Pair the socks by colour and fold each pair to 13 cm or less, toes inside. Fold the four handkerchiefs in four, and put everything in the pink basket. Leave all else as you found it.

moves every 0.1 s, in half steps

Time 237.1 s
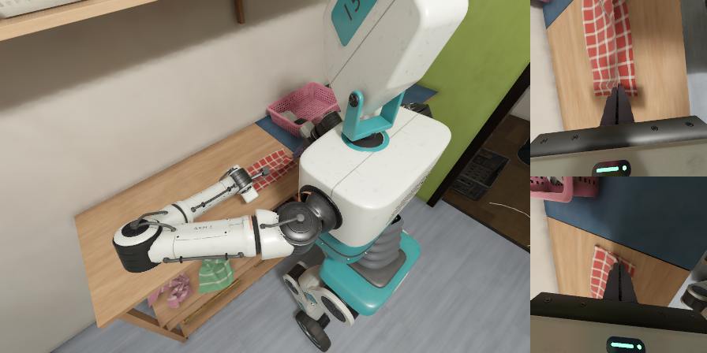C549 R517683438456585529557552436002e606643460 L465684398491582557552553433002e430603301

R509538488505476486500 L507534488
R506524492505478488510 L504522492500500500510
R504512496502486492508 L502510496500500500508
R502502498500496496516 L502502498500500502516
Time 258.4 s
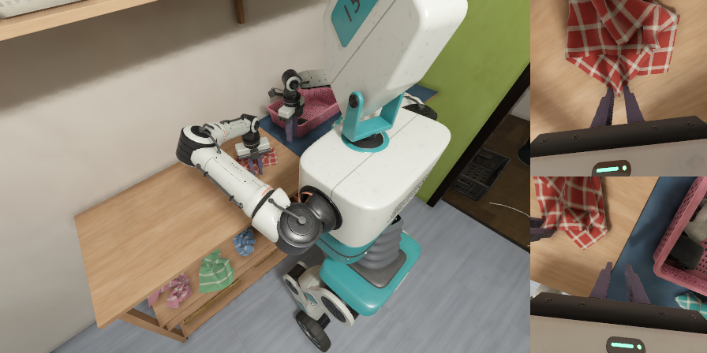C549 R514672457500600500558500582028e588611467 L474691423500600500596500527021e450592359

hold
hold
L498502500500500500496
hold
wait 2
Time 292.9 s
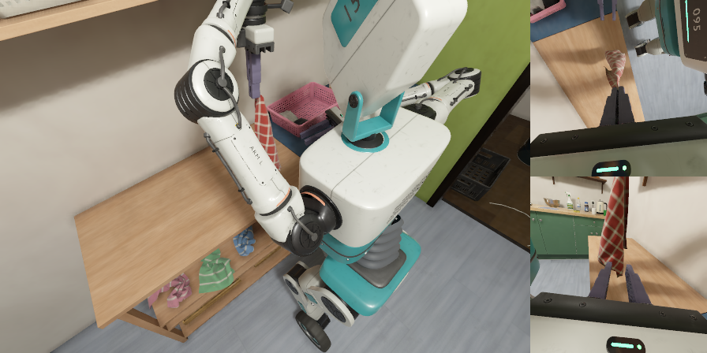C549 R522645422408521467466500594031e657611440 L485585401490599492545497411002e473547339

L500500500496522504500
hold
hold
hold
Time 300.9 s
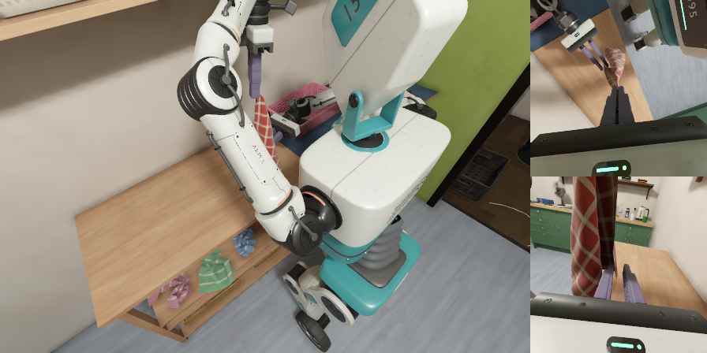C549 R479648412431521431430500571020e598616468 L485585401488599492536496407002e474546339

R502500498
hold
hold
hold
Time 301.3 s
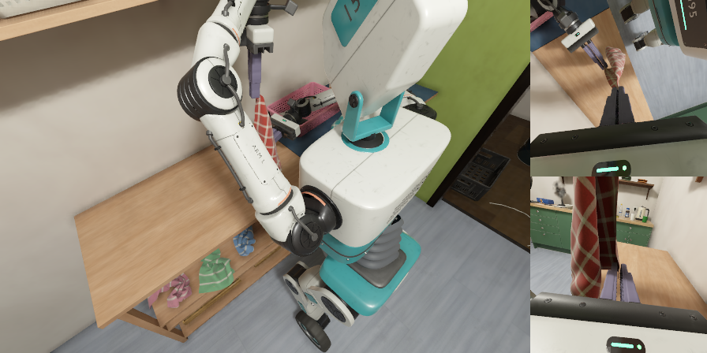C549 R479648411431521431430500571002e598616468 L485585401488599492536496407002e474546339

hold
hold
hold
hold
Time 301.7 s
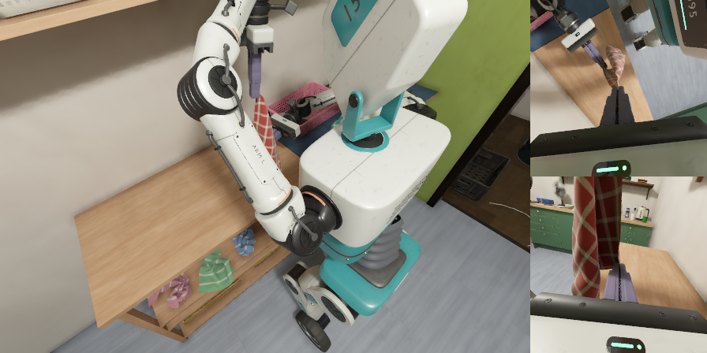C549 R479648411431521431430500571002e598616468 L485585401488599492536496407002e474546339

hold
hold
hold
R504498502502500500500 L498502500
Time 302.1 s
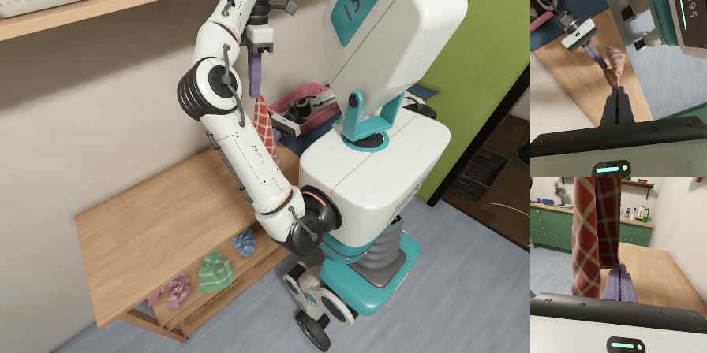C549 R479648411431521431430500571002e598616468 L485585401488599492536496407002e474546339

R521496513508502492500 L492510494502496496500
R541492526515502483500 L485520487504492494500
R548488531519502479500 L481522483504492494500
R548488531519502479500 L481522485504492492500
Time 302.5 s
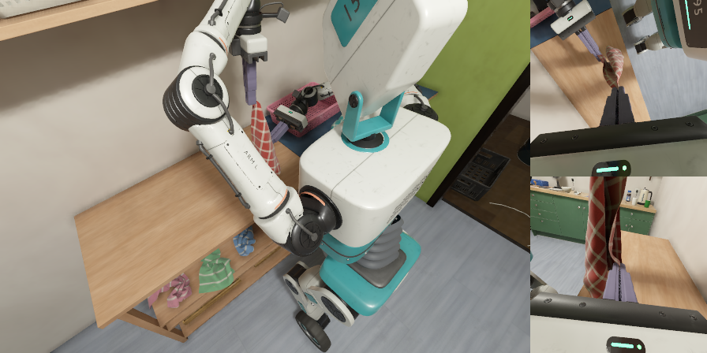C549 R488646417433537436431500572002e604605467 L482589398492600494541498409002e469547335

R547486529519502481500 L483522487504492492500
R545482526519502481500 L485522487504490494500
R545478524517502481500 L487520489504492494500
R543474522517504481500 L487518489504494496500e483504475
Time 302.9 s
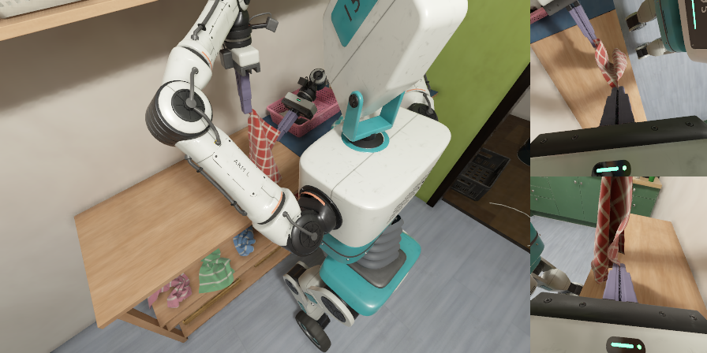C549 R498642423438554443433500574002e612591464 L478594396497600497546499411002e462550329

R543472520515502481500 L486518491504492496500
R543466518515502483500 L489518489504492496500
R541462518515502483500 L488520491502494494500
R539460516515504483500 L490520491502494494500
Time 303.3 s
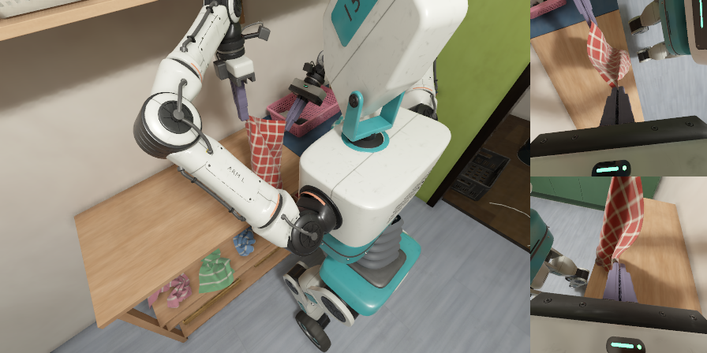C549 R507634427444568452435500576002e619581459 L476598394501600500551499414002e458551324

R537458514515504483500e515468481 L490520491504494496500
R534456510515502483500e507466480 L490520493504494496500
R532456508517502479500e497456478 L490522493504492496500
R530454506519502477500 L490524493504492494500
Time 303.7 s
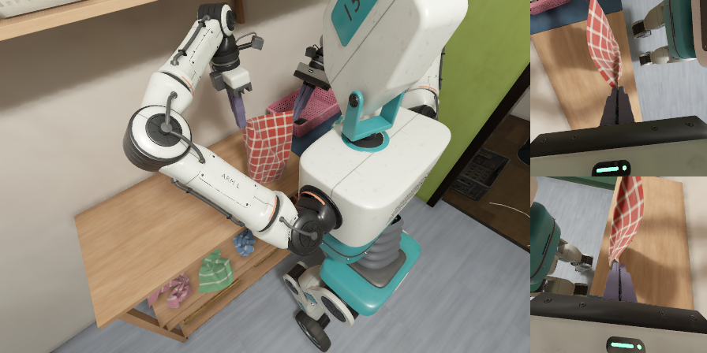C549 R515624429454581463437500577002e621573454 L474603392504600503556500417002e454554320

R528450504519502477500 L492524494502492494500
R526448501519504475500e475458479 L492526494502492496500
R524446499519504475500 L492526496504492496500
R522448497517502479500 L494524496504494494500e489510479
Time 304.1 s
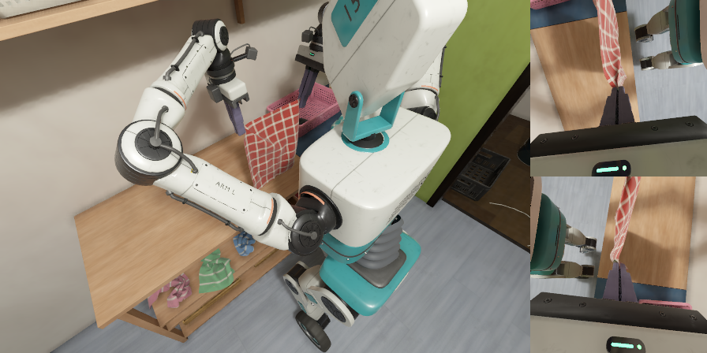C549 R520613429469592476439500579002e616563449 L472609391508600506560500420002e450557316

R514466497511500487500 L498516496
hold
L500500502
hold
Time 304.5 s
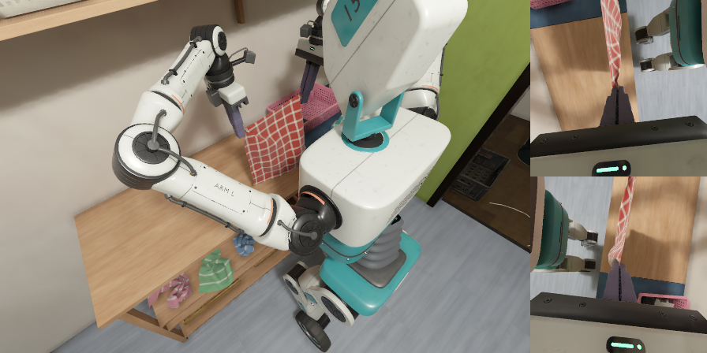C549 R522610429473594479438500579002e614559447 L472610391509599506561500421002e450558314

hold
hold
hold
hold
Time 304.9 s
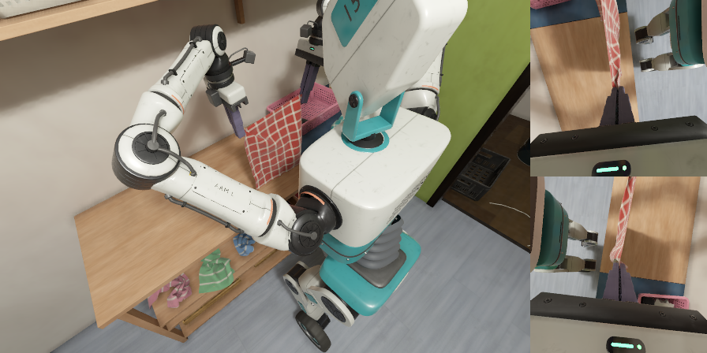C549 R522610429473594479438500579002e614559447 L472610391509599506561500421002e450558314

hold
hold
R500500500500502500500
hold
